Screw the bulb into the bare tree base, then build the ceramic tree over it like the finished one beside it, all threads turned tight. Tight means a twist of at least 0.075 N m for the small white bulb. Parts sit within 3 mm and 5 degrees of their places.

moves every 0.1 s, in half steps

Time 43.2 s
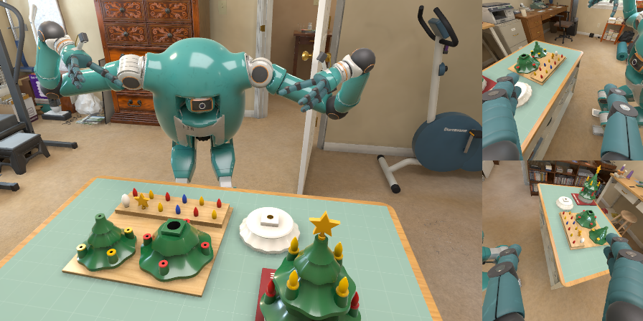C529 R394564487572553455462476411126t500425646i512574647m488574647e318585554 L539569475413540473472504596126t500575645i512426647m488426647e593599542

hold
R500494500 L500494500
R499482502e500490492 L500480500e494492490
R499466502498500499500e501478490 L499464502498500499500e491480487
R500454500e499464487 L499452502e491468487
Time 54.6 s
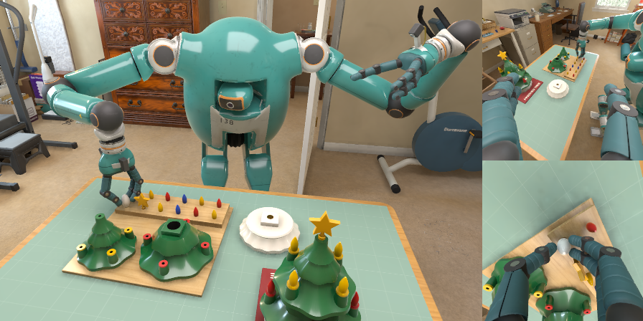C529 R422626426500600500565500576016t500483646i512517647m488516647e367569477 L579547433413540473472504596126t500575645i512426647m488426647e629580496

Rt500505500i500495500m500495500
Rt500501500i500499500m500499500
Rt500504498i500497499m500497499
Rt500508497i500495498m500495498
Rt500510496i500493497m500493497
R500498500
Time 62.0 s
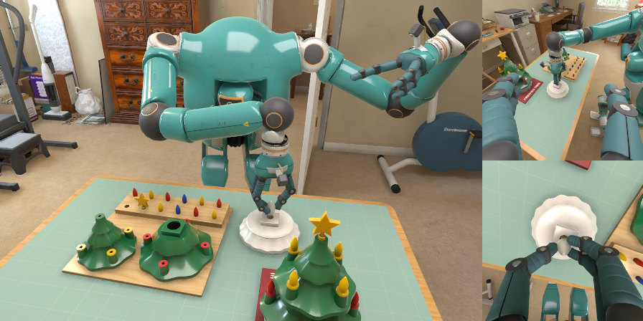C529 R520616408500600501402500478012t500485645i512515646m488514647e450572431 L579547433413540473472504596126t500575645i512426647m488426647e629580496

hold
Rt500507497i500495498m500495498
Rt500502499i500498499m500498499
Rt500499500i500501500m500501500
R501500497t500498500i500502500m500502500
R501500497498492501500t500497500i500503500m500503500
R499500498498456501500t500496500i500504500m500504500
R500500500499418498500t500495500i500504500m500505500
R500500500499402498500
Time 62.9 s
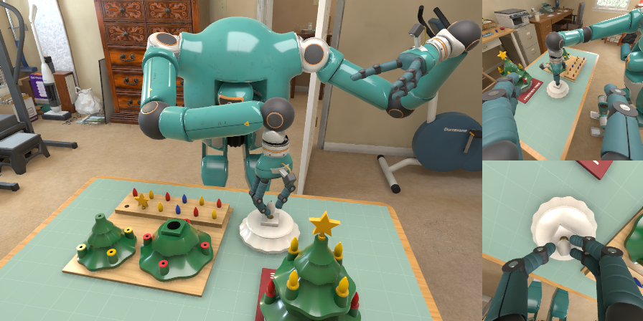C529 R520616407500600500414500448022t500480646i512519646m488519647e450571431 L579547433413540473472504596126t500575645i512426647m488426647e629580496

R499500503497400499500t500498500e491478492
R499498503497400499500m500501500
R498498501500398500500
R498502501500398500500
R498500501497400499500
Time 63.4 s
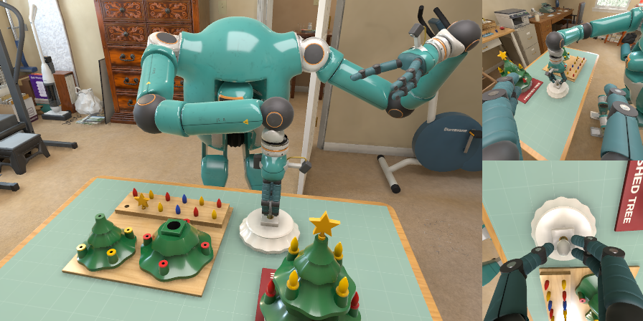C529 R520616408500600500493500400026t500478646i512521646m488521647e448566429 L579547433413540473472504596126t500575645i512426647m488426647e629580497

R498500501497400499500
R497500499498398501500e496482495
R499500498498398501500
R500500500500398500500
R498500501500400500500
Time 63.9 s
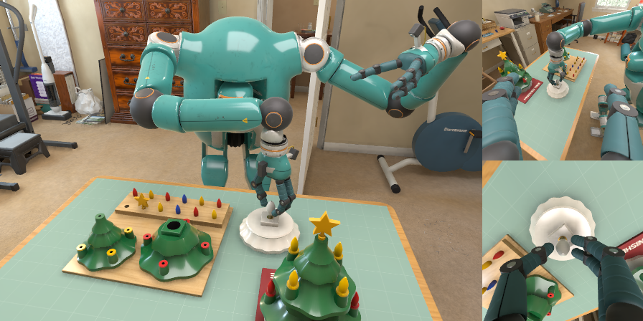C529 R519616408500600500578500438026t500478646i512521646m488521647e447562428 L579547433413540473472504596126t500575645i512426647m488426647e629580497

R497500499500400500500
R499500498497398499500e496484495
R499500498497398499500
R499500498500400500500
R501500497500400500500
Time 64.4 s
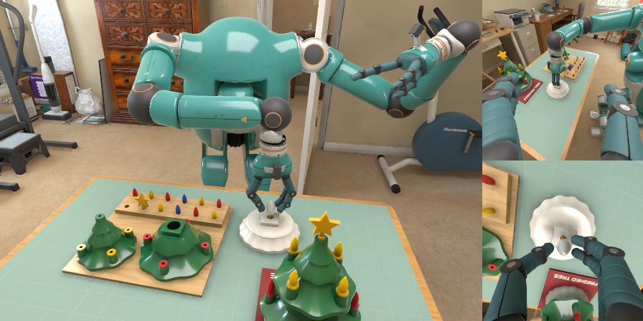C529 R519616407500600500598500520026t500478646i512521646m488521647e447559427 L579547433413540473472504596126t500575645i512426647m488426647e629580496

R502500499497398499500
R502500499497398499500
R501500497498398501500e504486499
R501500497498398501500
R502500499499400498500
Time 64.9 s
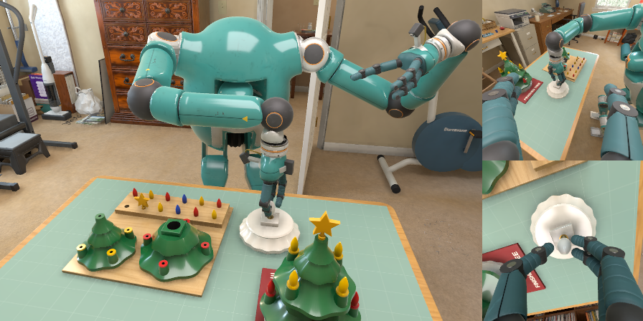C529 R519616406500600500530500595026t500478646i512521646m488521647e447557427 L579547433413540473472504596126t500575645i512426647m488426647e629580497

R503502501500400500500
R502500499498398501500
R502500499497398499500t500504500i500496500m500496500e501488497
R502500499497400499500t500505500i500495500m500495500
R503498501497406499500t500505500m500495500
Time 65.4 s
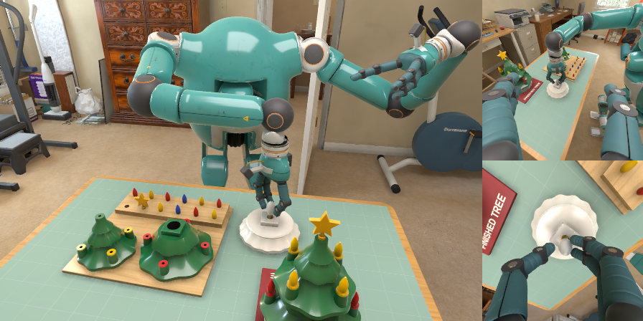C529 R520617406500600500440500580021t500481646i512519647m488519647e447555427 L579547433413540473472504596126t500575645i512426647m488426647e629580496

R501500502500442500500t500505500i500495500m500495500
R500500500500480500500t500505500i500500499m500495500
Rt500505500i500501500m500500499
R499500498500508500500t500502499i500497499m500498499
R499500498500544500500t500504498i500493498m500495498
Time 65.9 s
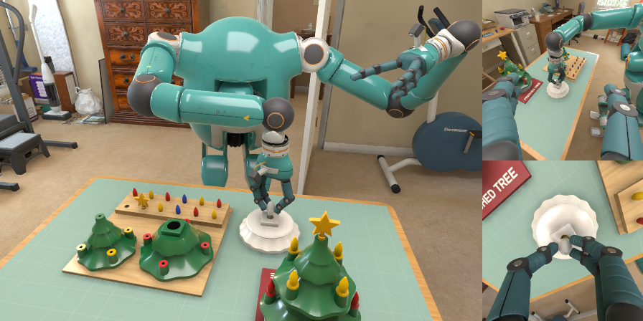C529 R520616407500600500422500563015t500486646i512518647m488517647e448555427 L579547433413540473472504596126t500575645i512426647m488426647e629580496

R497502499503582501500t500505497i500492498m500493498
R497500499503598501500e500502500
R498500501500600500500i500495499
R498500501500602500500t500506498
R498500501502602499500
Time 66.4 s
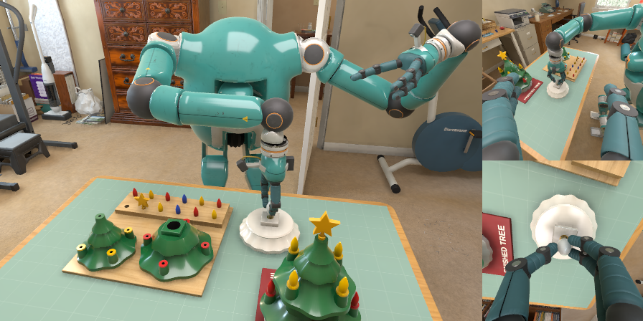C529 R520617407500600500489500599013t500485645i512516647m488515647e447556427 L579547433413540473472504596126t500575645i512426647m488426647e629580496

R500500500503602501500e501504502
R498500501503602501500
R499500503502602499500
R501500502502602499500
R501500502503602501500
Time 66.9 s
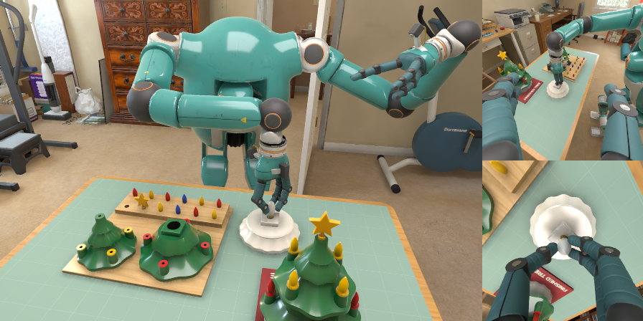C529 R519617407500600500582500557013t500485645i512516647m488515646e446559427 L579547433413540473472504596126t500575645i512426647m488426647e629580496

R501500504503602501500e501504502
R501500504500602500500t500508497i500495498
R503500503500602500500i500494498m500495498
R503500503502602499500t500509496m500494498
R503500501502602499500
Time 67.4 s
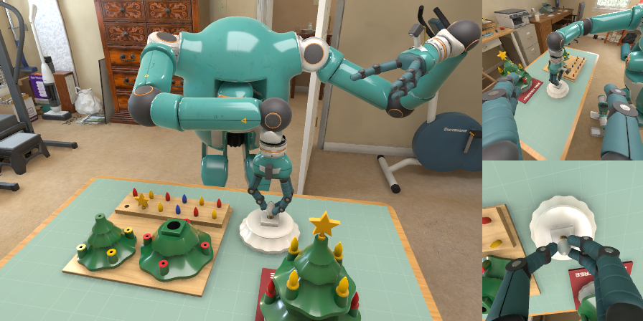C529 R519617407500600500593500464013t500485645i512515647m488514646e447562428 L579547433413540473472504596126t500575645i512426647m488426647e629580497

R504500501502602499500e503508501
R504500501502602499500
R504500501502602499500
R504500501501602502500
R504500501501602502500
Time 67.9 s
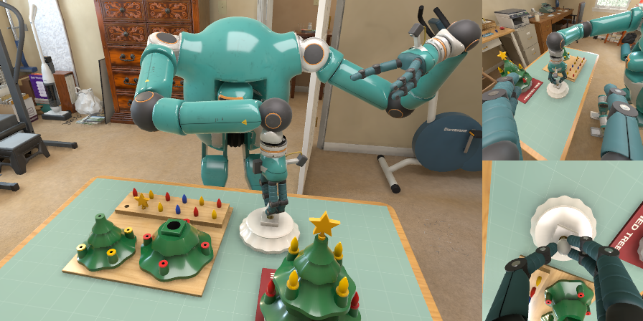C529 R519617408500600500523500403013t500485645i512515646m488514646e448565429 L579547433413540473472504596126t500575645i512426647m488426647e629580496

R504500499502602499500
R506500498502602499500e505510503
R503500497500602500500
R503500497500602500500
R503502497500602500500
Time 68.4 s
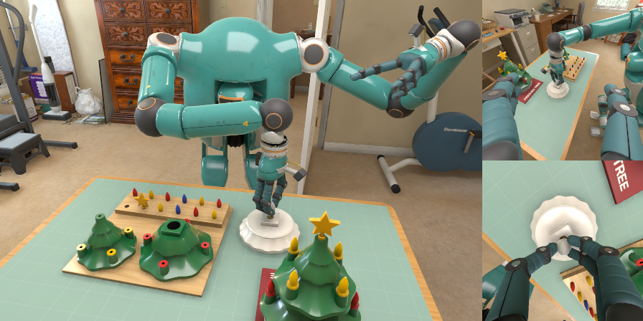C529 R520617408500600500433500426013t500485645i512515646m488514646e449569430 L579547433413540473472504596126t500575645i512426647m488426647e629580496

R503502495501602502500
R503500495503596501500
R501500496500560500500e503506503
hold
hold
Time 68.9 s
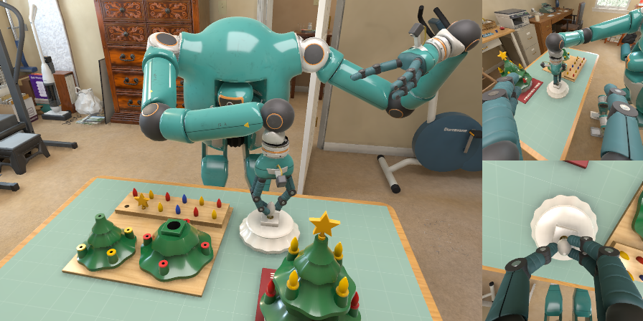C529 R520617408500600500402500482013t500485645i512515647m488514646e450572431 L579547433413540473472504596126t500575645i512426647m488426647e629580496

R501502496500500500500
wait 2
R499500496t500507498i500496499m500496499
R499498496t500502499i500499499m500499499
Rt500499500i500501500m500501500
R501500497499492498500t500498500i500502500m500502500
R499500498497456499500t500497500i500503500m500503500
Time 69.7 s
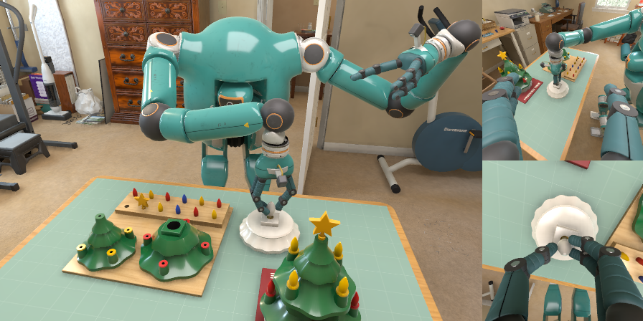C529 R520617408500600500403500476017t500483645i512517647m488517647e450572431 L579547433413540473472504596126t500575645i512426647m488426647e629580496

R499500498498418501500t500496500i500504500m500504500
R500500500498400501500
R499500503499398498500m500503500e491478492
R499498503499398498500t500498500
R498498501498398501500
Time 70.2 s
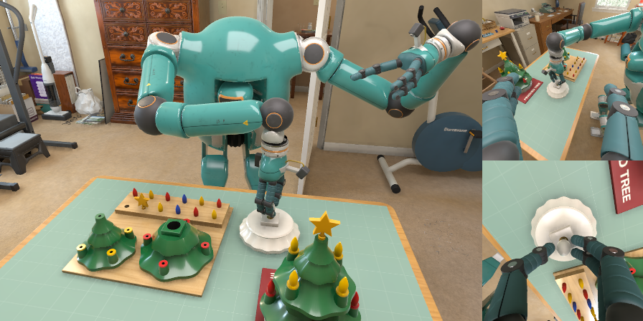C529 R520617408500600500462500408024t500479645i512521647m488521647e449567430 L579547433413540473472504596126t500575645i512426647m488426647e629580497

R498502501498398501500
R498500501500398500500
R498500501500398500500
R497500499499398498500e494482494
R497500499497398499500
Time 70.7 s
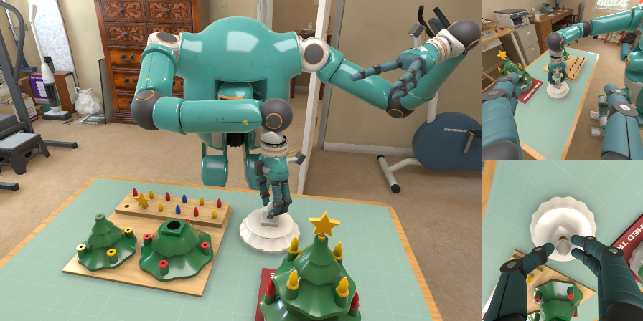C529 R520617408500600500547500412025t500478645i512521647m488521647e447564428 L579547433413540473472504596126t500575645i512426647m488426647e629580497

R499500498497398499500
R500500500500398500500
R499500498500398500500
R499500498497398499500
R499500498497398499500e497484497
